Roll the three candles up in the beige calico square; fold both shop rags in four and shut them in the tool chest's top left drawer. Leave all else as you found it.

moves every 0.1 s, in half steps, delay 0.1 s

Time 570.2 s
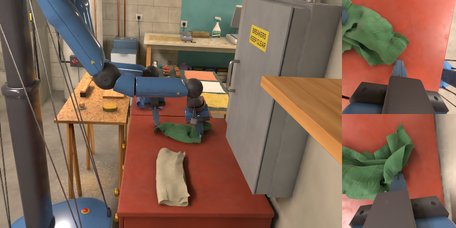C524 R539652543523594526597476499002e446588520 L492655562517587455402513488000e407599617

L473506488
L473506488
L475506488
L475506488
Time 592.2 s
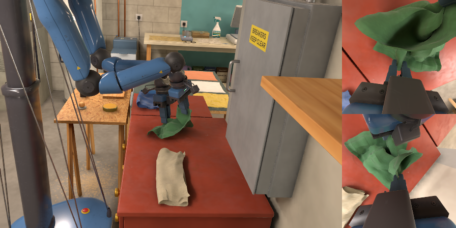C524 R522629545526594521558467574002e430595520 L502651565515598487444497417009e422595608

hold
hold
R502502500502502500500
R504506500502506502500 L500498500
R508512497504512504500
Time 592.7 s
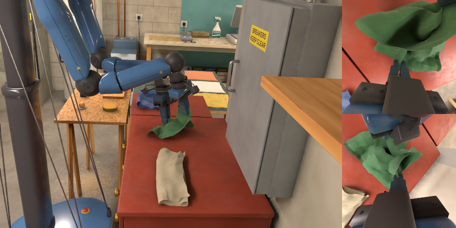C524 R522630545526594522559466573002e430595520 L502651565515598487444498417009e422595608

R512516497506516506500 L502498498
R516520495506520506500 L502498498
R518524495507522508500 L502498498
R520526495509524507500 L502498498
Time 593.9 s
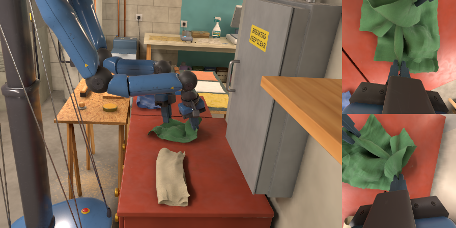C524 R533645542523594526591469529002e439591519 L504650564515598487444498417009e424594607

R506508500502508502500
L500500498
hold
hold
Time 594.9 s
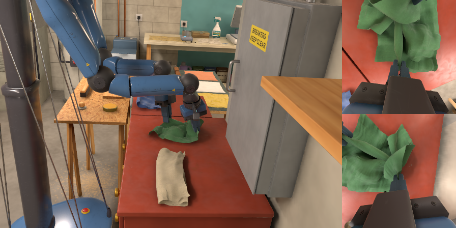C524 R534647541523594526592470525002e441590519 L503650564515598487444498417009e423594607

L490500507
L490500507
L490500507
L490498507
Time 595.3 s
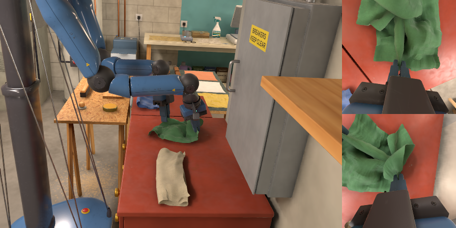C524 R534647541523594526592470525002e441590519 L501650565515598487444498417009e422595608

R500500500500502500500 L490500507
L488500507
L488500507
R502498498 L490500507
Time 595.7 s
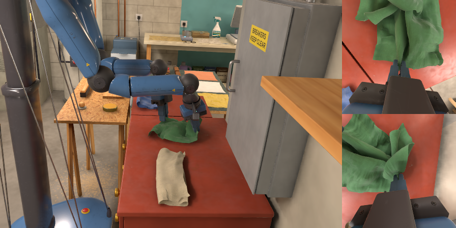C524 R534647542522594527593471524002e441590519 L499650567515598487444498417009e419596610

L489500509
L489500509
L487500509
L487500509500498502500
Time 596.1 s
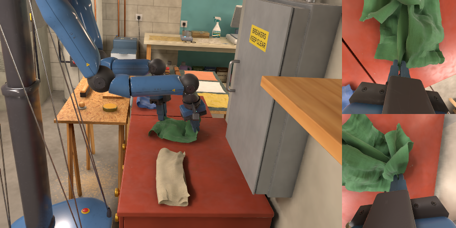C524 R534647542522594527593471524002e441590519 L498649568516598487444498417009e417597611

L487502509
L487502509
L485502509
L483502511
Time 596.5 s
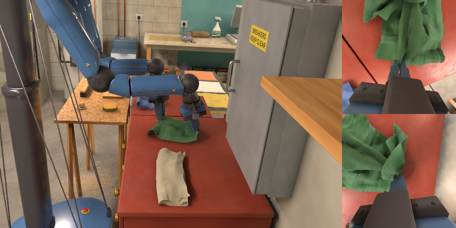C524 R534647541523594526593471524002e441590519 L495650570515598487445497417009e415597612

L490498507
L492498507
L490500507
L490500507
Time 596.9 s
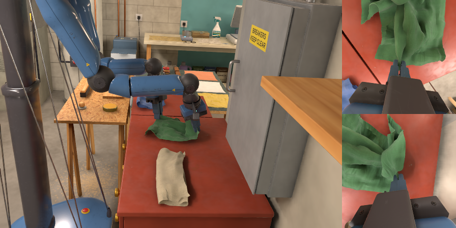C524 R534647541523594526593470524002e441590519 L493650571515598487445497417009e413598613

L490500507
L490500507
L490500507
L490498507
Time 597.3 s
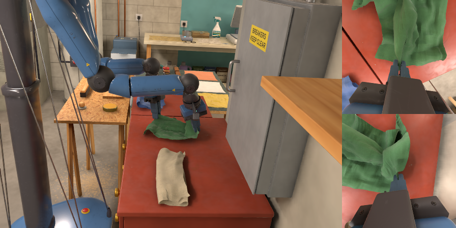C524 R534647541523594526593471524002e441590519 L491650572515598487445497417009e411599614

L490498507
L490500505
L490500505
L492500507
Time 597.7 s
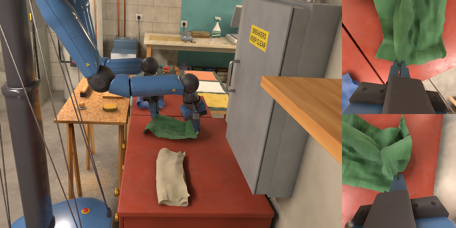C524 R534647541523594526593471524002e441590519 L489650574515598487445497417009e409599615

L492500507
L492500505
hold
hold
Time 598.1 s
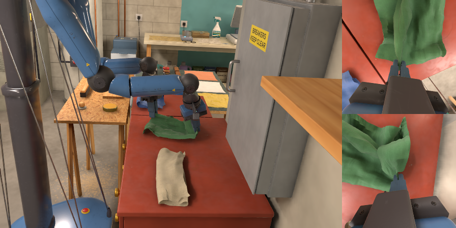C524 R534647541523594526593471524002e441590519 L488650575515598487445497417009e407599616

hold
R500500500 L498500496500498500500
R502502502500502500500 L497500492500494500500
R504502504498506500500 L495500486500488502500
R504504504496508502500 L495502480502482504500
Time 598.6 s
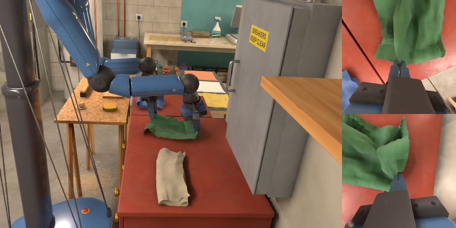C524 R535647542523594526593471523002e441590519 L487650574515598488448497415009e407599616

R506504506496508502500 L492502476502476504500
R508504505496510500500 L492502473502474502500
R508506505494512500500 L492504471502472502500
R508508505494512502500 L492504471502472504500
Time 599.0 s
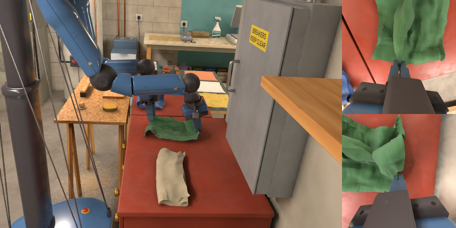C524 R536648543524595521595472517002e443589521 L486651568515599492464498407009e408599614

R508506505494510502500 L492502471500474504500
R508506505496510502500 L490502471500474504500
R508506505496510500500 L490504471502472504500
R506506506496510500500 L492502471502472504500
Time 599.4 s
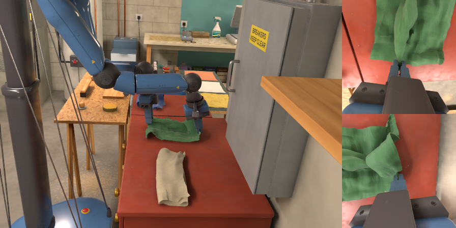C524 R538650544524596515596475510002e445588523 L484651562513599496485498401009e411598610

R506504506496510502500 L492502474502476504500
R506504504496510502500 L492502478500480502500
R504502504496506500500 L495502484500486502500
R500502502498504500500 L497500490500492502500
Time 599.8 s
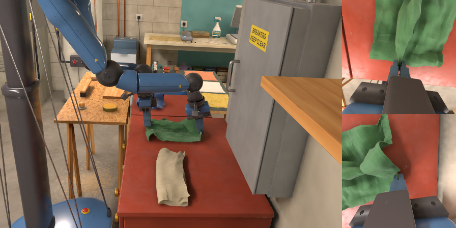C524 R540651545524597511597476504002e447586524 L482652556511599500502499400009e413597606

R500500502 L498500496500496500500
L498500498
hold
L500498500
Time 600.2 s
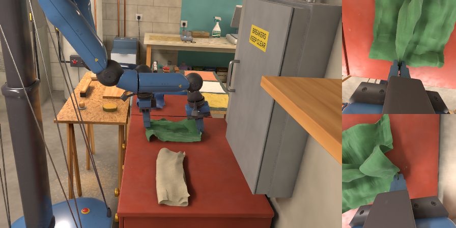C524 R540651545524597510597476503002e448586525 L482652555511599500505500400009e414597606

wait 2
L498500500
L494500500
L492500501
L490500501
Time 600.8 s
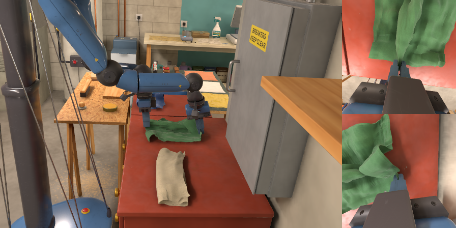C524 R540651545524597510597476503002e448586525 L481652555511599500505500400009e413597606

L490500503
L490500503
L490500501
L488500501
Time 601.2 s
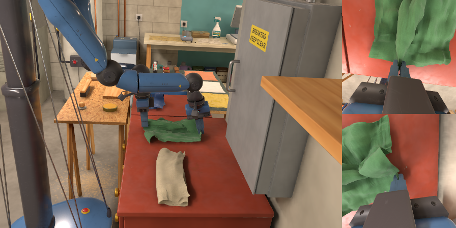C524 R540651545524597510597476503002e448586525 L479652556511599500505500400009e412597607

L490500503
L490500503
L490500501
L490502501
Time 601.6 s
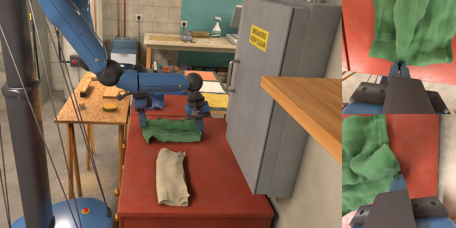C524 R540651545524597510597476503002e448586525 L477652556511599500505500400009e410598608

L492500501
L494500500
L496500500
hold
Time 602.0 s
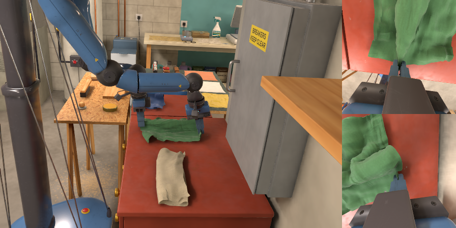C524 R540651545524597510597476503002e448586525 L475653556511599500505500400009e409598608

hold
L500500500
L500502500
L502504500
L504506500
L504508500
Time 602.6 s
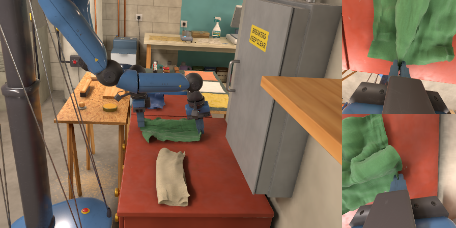C524 R540651545524597510597476503002e448586525 L476653556511599500505500400009e409598608

L504508502
L502506502
hold
L500500500
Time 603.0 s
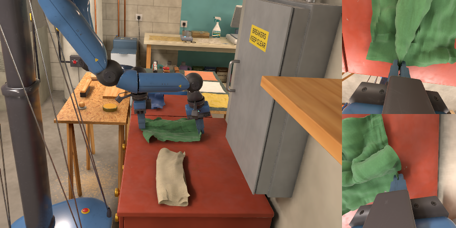C524 R540651545524597510597476503002e448586525 L476655556511599500505500400009e410598608

L500500500
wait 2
L500502500
L500504500
L500504500
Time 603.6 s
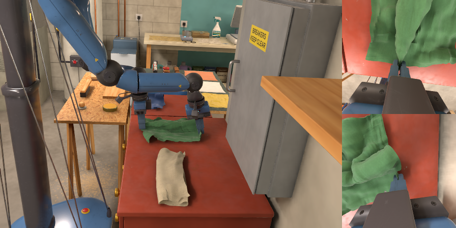C524 R540651545524597510597476503002e448586525 L477655556511599500505500400009e410598608

L500504500
L500506500
L500506500
L500506500
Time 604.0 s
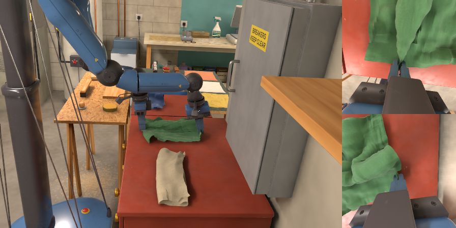C524 R540651545524597510597476503002e448586525 L477656556511599500505500400009e410598608

hold
L500506502500500502510
L500506504500500502507
L498506506500500500515
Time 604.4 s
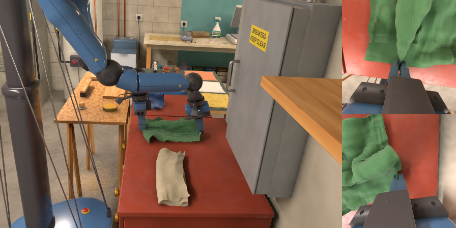C524 R540651545524597510597476503002e448586525 L477656556511599500505500400009e410598608

L499506508
L499506508500500500514
L497506510
L497506510502500502523
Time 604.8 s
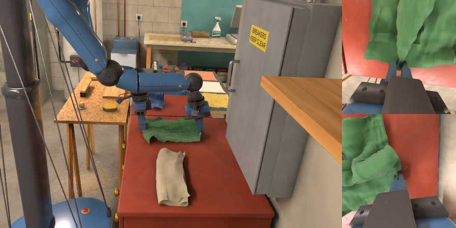C524 R540651545524597510597476503002e448586525 L477656557511599500505499400020e409598609

L499504508
L498504506500500500508
L498506506
L498504506502500500507
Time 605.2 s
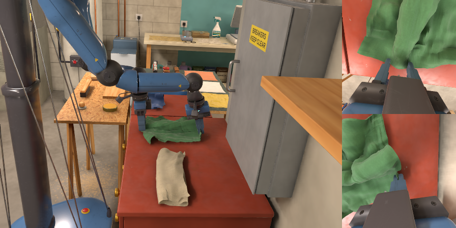C524 R540651545524597510597476503002e448586525 L476656559511599500505499400048e408598610

L497504508
L497504508500500500508
L497504508
L499504508502500502507
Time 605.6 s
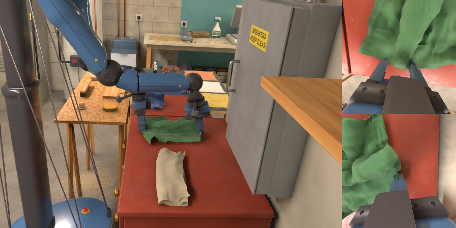C524 R540651545524597510597476503002e448586525 L476656560511599500505499400063e408599610

L499504508
L498504506502500500508
L499504508
L499504508500500500507
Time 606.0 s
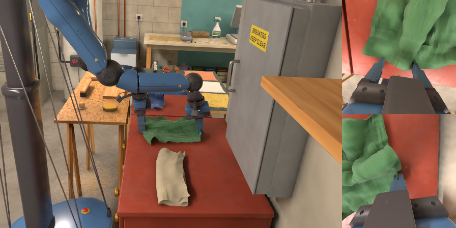C524 R540651545524597510597476503002e448586525 L476656561511599500505500400078e407599611

L497504508
L496502506
L496496504
hold
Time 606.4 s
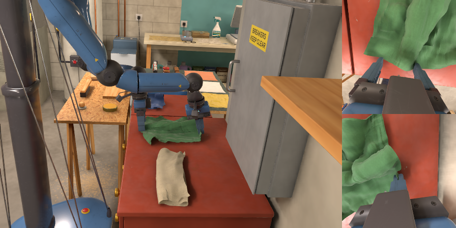C524 R540651545524597510597476503002e448586525 L476656563511599500506499400085e406599612

L500502500
hold
L500502500
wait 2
L500494502500502500500
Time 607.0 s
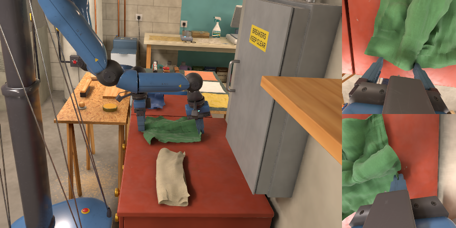C524 R540651545524597510597476503002e448586525 L476656563511599500505499400085e406599612

L502484502502506500497
L502472504502510500500
L504460504502514498495
L509456507504518498500
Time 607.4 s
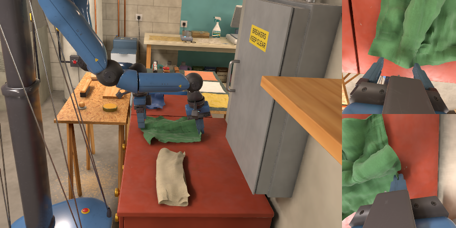C524 R540651545524597510597476503002e448586525 L476651564511599500498501400080e407599612

L513456509504522500500
L521464511504526500500
L527472512504530500496
L529480512504532500500
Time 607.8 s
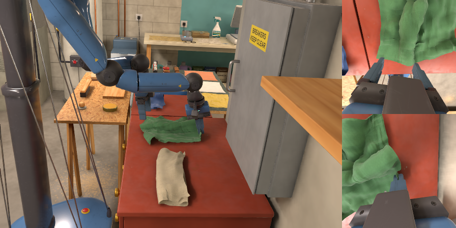C524 R540651545524597510597476503002e448586525 L480643566512599501481503402076e408599611

L531484512504532500500
L533484514504532500500
L531484514504532500497
L531484512506532500500
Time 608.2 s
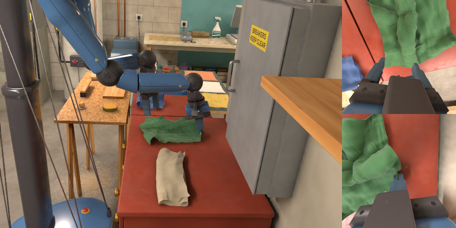C524 R540651545524597510597476503002e448586525 L487639568512599501458506410073e413598610

L533484512506534500500
L533484514504534502500
L531486512504532502496
L533490512504532500500
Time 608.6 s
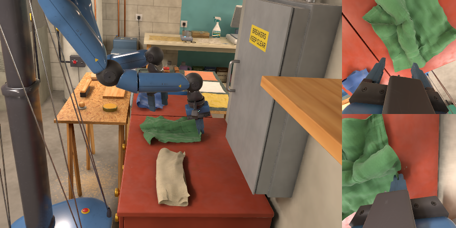C524 R540651545524597510597476503002e448586525 L495636571512599501434509426069e420595608

L533494512504532500500
L533498510502532502500
L535502508502532502497
L535506508504532502500
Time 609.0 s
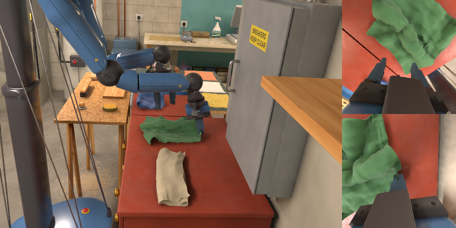C524 R540651545524597510597476503002e448586525 L501635573511599500419509442066e424594607

L535508508504534502500
L535508508502534502500
L535508508502532502496
L535506510502532502500
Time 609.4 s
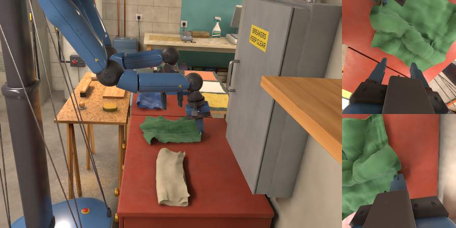C524 R540651545524597510597476503002e448586525 L509637575510600500407509465062e430591606

L533506508504532502500
L531506508504528502500
L527504506502524502500
L518504505500518502500
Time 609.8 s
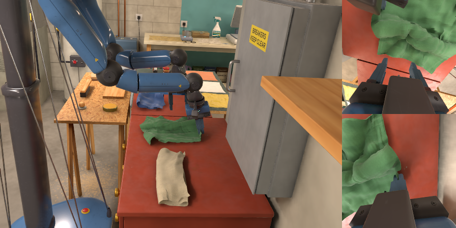C524 R540651545524597510597476503002e448586525 L516639577508600501401508487062e437587605

L510502501500512500500
L504500502
hold
hold
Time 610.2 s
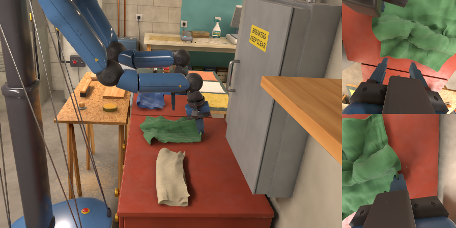C524 R540651545524597510597476503002e448586525 L519639577507600500400507495062e440585605

hold
L502502498
L504506496500500502500
L506512496500500504500
L510516493500500504500
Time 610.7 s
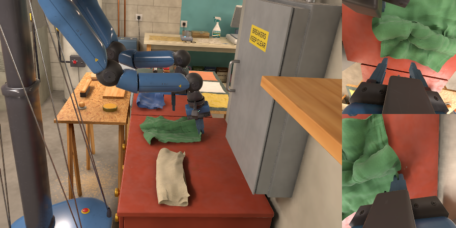C524 R540651545524597510597476503002e448586525 L519640577507600500400507495062e440585605

L514520493500500504500
L513522491500500504500
L513526491498500504500
L511526491498500504500
